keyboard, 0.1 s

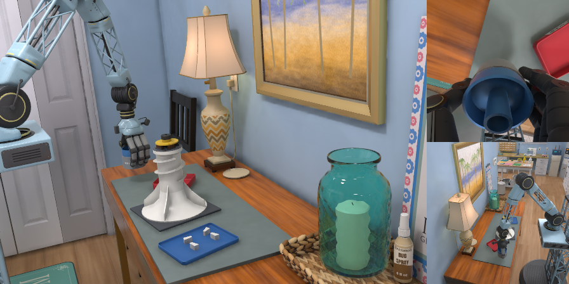R -385 538 1812, 0 100 -1, 64 -1 -77, 86, tips 0 -56 176, 30 46 178, 0 54 178, -30 44 178. Camera 1414, -2 26 96, 100 8 0

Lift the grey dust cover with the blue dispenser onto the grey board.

> a3 f11 w5 q1 x15
